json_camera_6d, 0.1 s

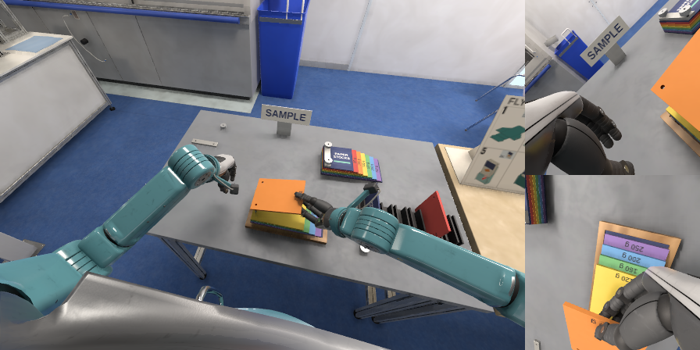R 100 65 598, -70 -49 52, 13 63 77, 0, tips 17 38 124, 23 53 125, 5 54 125. L -103 25 645, 0 61 79, -22 77 -60, 29, tips 15 -25 125, 21 -69 125, 4 -69 126. Base. Camera 636, 0 -61 -79
{"right": {"position": [0.100, 0.065, 0.598], "rotation": [0.705, -0.602, 0.376, 0.126, 0.627, 0.769], "gripper": 0.000, "thumb": [0.017, 0.038, 0.124], "index": [0.023, 0.053, 0.125], "middle": [0.005, 0.054, 0.125]}, "left": {"position": [-0.103, 0.025, 0.645], "rotation": [0.975, 0.175, -0.134, -0.221, 0.772, -0.596], "gripper": 0.029, "thumb": [0.015, -0.025, 0.125], "index": [0.021, -0.069, 0.125], "middle": [0.004, -0.069, 0.126]}, "base": [0.000, 0.000, 0.000]}

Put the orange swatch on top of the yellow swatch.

{"right": {"position": [0.100, 0.069, 0.602], "rotation": [0.694, -0.595, 0.405, 0.100, 0.638, 0.764], "gripper": 0.000, "thumb": [0.021, 0.065, 0.112], "index": [0.019, 0.035, 0.117], "middle": [0.005, 0.045, 0.120]}, "left": {"position": [-0.103, 0.025, 0.644], "rotation": [0.975, 0.175, -0.134, -0.221, 0.772, -0.596], "gripper": 0.029, "thumb": [0.015, -0.024, 0.124], "index": [0.021, -0.069, 0.125], "middle": [0.004, -0.069, 0.126]}, "base": [0.000, 0.000, 0.000]}
